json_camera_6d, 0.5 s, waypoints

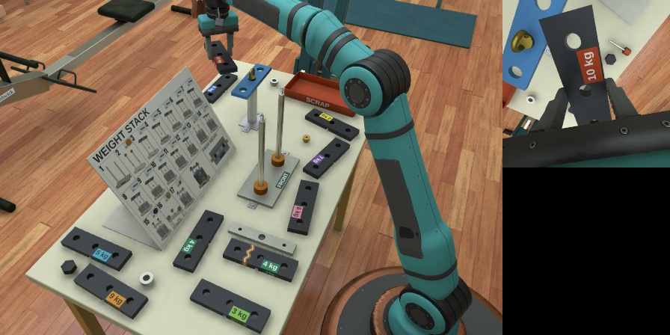R -97 -353 1316, -1 73 69, -94 23 -25, 54. Base. Camera 914, 0 -71 -71
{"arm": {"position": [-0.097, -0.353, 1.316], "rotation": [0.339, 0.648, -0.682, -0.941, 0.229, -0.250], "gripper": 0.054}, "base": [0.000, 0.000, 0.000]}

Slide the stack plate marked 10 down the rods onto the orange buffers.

{"arm": {"position": [-0.058, -0.339, 1.194], "rotation": [0.888, 0.301, -0.348, -0.459, 0.613, -0.643], "gripper": 0.048}, "base": [0.000, 0.000, 0.000]}
